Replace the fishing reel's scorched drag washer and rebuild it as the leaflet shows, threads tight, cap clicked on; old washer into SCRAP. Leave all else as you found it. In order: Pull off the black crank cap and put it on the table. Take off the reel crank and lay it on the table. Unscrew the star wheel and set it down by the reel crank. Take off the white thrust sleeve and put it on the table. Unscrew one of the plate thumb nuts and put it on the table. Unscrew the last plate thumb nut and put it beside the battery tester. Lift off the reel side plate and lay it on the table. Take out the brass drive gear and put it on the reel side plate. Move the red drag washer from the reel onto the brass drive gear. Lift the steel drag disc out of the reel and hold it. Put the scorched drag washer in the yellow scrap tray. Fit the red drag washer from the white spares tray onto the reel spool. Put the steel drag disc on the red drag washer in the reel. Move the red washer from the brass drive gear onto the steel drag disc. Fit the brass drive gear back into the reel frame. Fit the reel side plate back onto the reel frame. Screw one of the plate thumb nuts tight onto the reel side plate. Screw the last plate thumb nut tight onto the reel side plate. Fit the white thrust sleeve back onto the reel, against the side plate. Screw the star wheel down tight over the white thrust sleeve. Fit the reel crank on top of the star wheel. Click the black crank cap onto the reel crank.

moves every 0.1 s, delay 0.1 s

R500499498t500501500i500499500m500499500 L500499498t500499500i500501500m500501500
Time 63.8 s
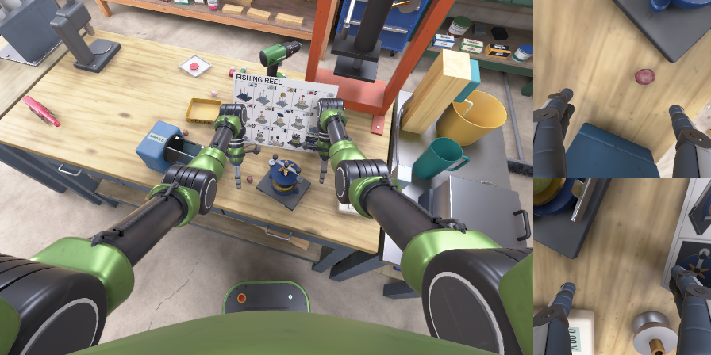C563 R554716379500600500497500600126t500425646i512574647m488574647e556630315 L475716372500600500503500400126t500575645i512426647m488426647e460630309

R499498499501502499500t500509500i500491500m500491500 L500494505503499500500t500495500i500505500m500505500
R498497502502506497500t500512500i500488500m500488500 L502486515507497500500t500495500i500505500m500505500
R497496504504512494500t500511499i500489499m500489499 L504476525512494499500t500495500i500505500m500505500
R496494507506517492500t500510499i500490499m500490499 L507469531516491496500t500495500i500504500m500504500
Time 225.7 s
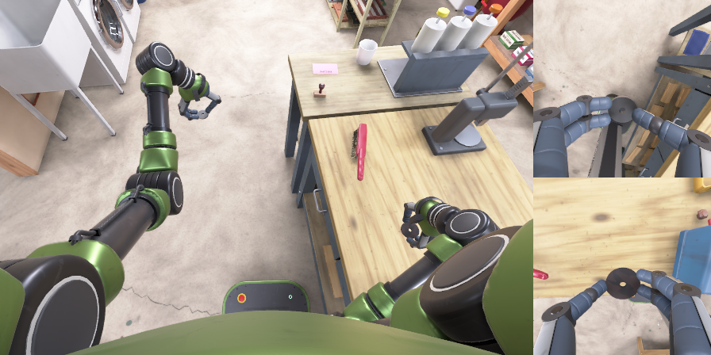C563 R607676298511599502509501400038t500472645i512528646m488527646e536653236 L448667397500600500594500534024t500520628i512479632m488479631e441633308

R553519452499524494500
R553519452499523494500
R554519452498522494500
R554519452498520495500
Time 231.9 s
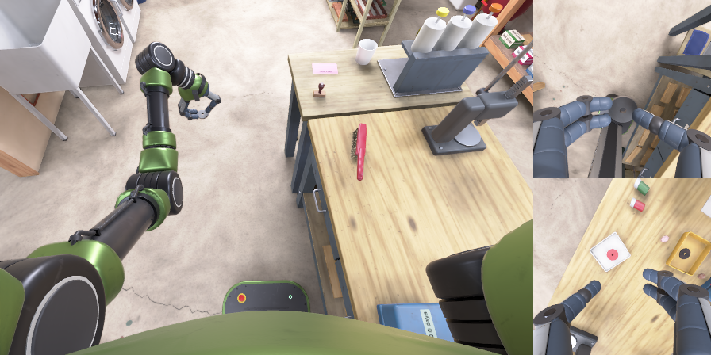C563 R731656287498600496429496429057t500462645i512536647m488536646e635613262 L447667397500600500594500534024t500521628i512480631m488479630e439633308

R513485511502504501500
hold
hold
R499498499
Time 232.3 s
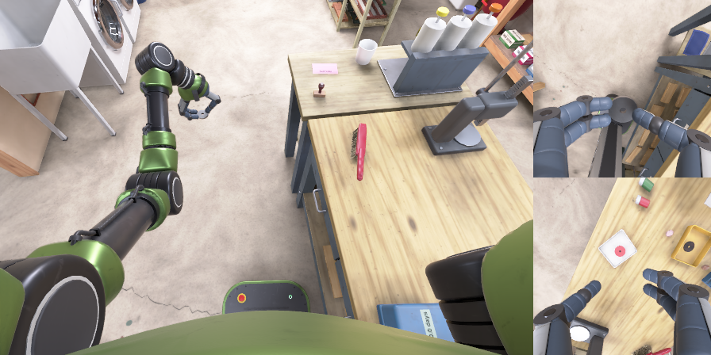C563 R735653290497600498427497432057t500462645i512536647m488536646e639607264 L447667397500600500594500534024t500521628i512480631m488479630e439633308

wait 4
R498498498
R497498498
hold
hold
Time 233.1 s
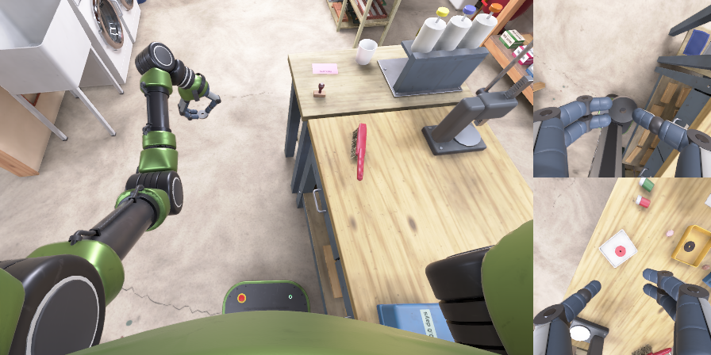C563 R735653290497600498427497432057t500462645i512536647m488536646e639607264 L447667397500600500594500534024t500521628i512480631m488479630e439633308

hold
hold
R499500498 L499501499
R499504498e501503501 L499504499e500504501
R499510498e501509501 L499510499e500510501
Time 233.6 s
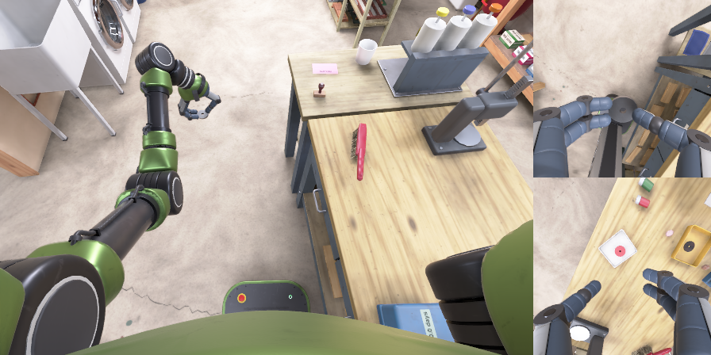C563 R735653290497600498427497432057t500462645i512536647m488536646e639607263 L447667397500600500594500534024t500521628i512480631m488479630e440633308

R498517499e501517501 L499517498e500518501
R498523499e501522501 L499524499e500523501
R498529499e500526501 L499530499e501527500
R499532499e500527501 L499533499e501528500
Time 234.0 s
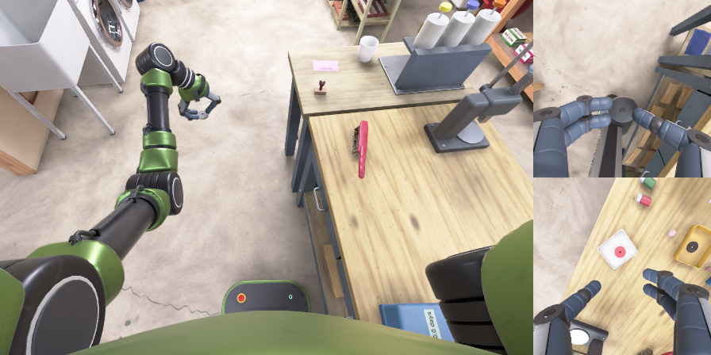C563 R735653290497600498427497432057t500462645i512536647m488536646e639608264 L447668397500600500594500534024t500521628i512480631m488479630e440633308

R499531499e500527501 L499531499e500528500
R499529499e501527501 L499529498e500528501
R499528499e501527501 L499528498e500528501
R498528499e501527501 L499528498e500528501
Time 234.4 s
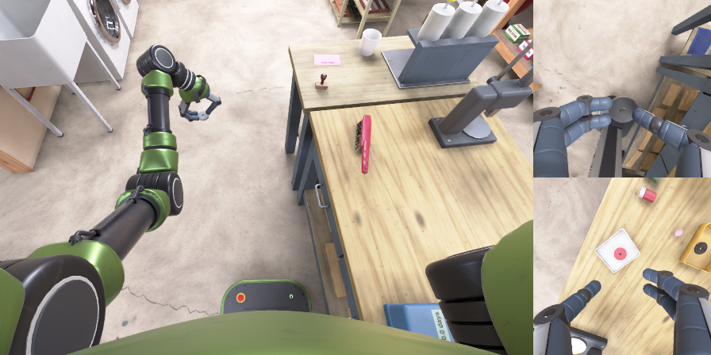C563 R735655290497600498427497432057t500462645i512536647m488536646e639608264 L447669397500600500594500534024t500521628i512480631m488479630e440633307

R498526499e501527501 L499527499e500527501
R498525499e501526501 L499526499e500527502
R499526499e501526501 L499527499e500527502
R499526498e501526501 L499526499e500527502
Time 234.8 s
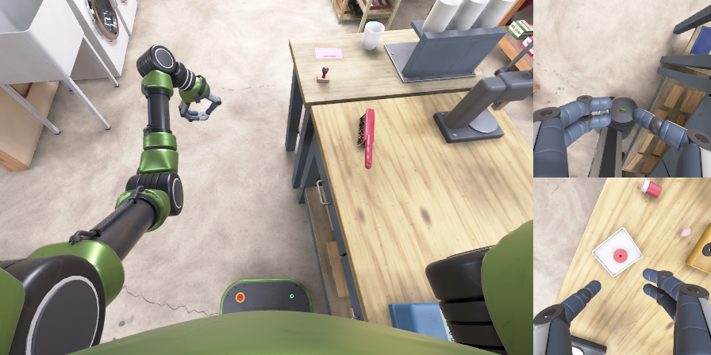C563 R735655290497600498427497432057t500462645i512536647m488536646e639608264 L447669397500600500594500534024t500521628i512480631m488479630e440633307

R499527498e501527501 L499527499e500527501
R499527498e501527501 L499527499e500527501
R499527499e501527501 L499528499e500527501
R498526499e501527501 L499527499e500527501
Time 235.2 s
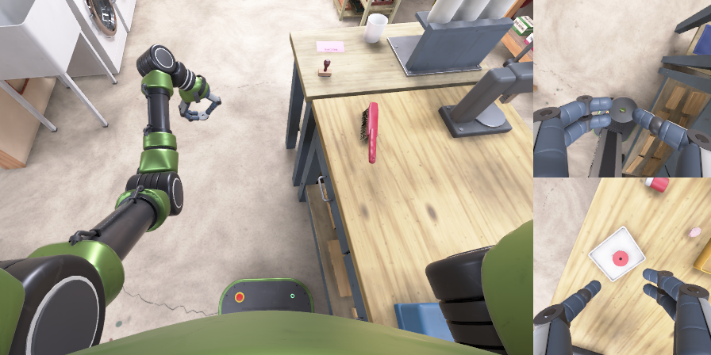C563 R735655290497600498427497432057t500462645i512536647m488536646e639608264 L447669397500600500594500534024t500521628i512480631m488479630e440633308

R498526499e501527501 L499527499e500527501
R498526499e501527501 L499527499e500527501
R499526499e501526501 L499527499e500527501
R499526499e501526501 L499527499e500527501
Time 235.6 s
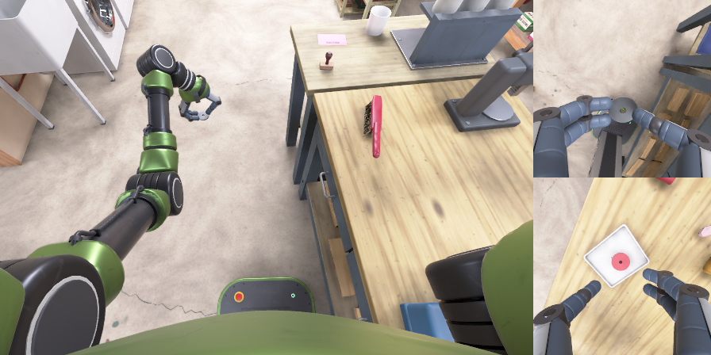C563 R735655290497600498427497432057t500462645i512536647m488536646e639608264 L447669397500600500594500534024t500521628i512480631m488479630e440633308

R499524499e501526501 L499524499e500527502
R499520499e501525501 L499520499e500526502
R499513499e501518501 L499513499e500519502
L499507499
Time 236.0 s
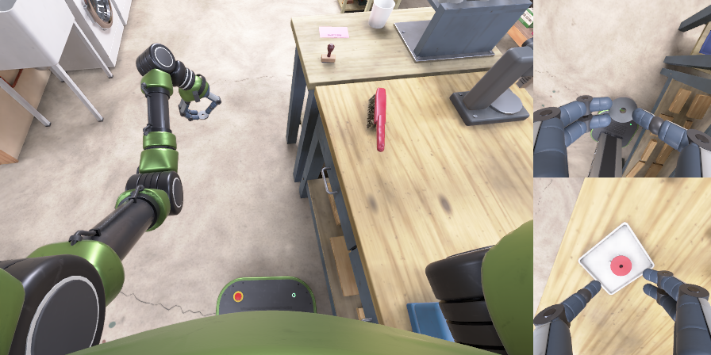C563 R735653290497600498427497432057t500462645i512536647m488536646e639607264 L447667397500600500594500534024t500521628i512480631m488479630e440633308

hold
hold
hold
R499506498500497500500
R500513498500494500500
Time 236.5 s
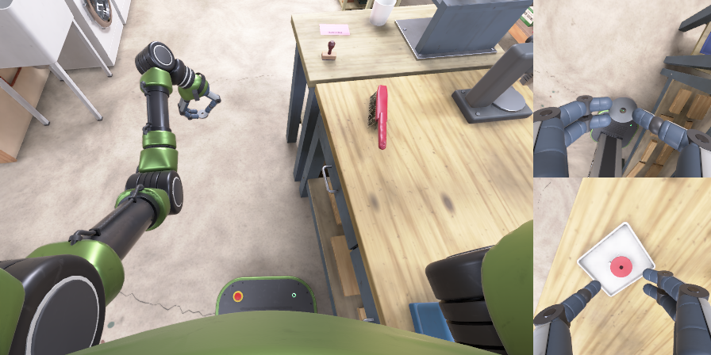C563 R735653290497600498427497432057t500462645i512536647m488536646e639607264 L447667398500600500594500534024t500521628i512480631m488479630e440633308

R500520498500490500500
R500523498500489500500
R500522498500491500500
R500518499
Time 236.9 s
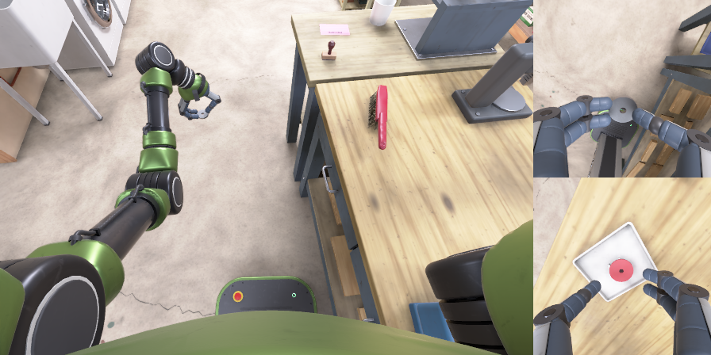C563 R735659290497600497434496425057t500462645i512536647m488536646e640606263 L447667397500600500594500534024t500521628i512480631m488479630e440633308

R499512499
hold
hold
hold
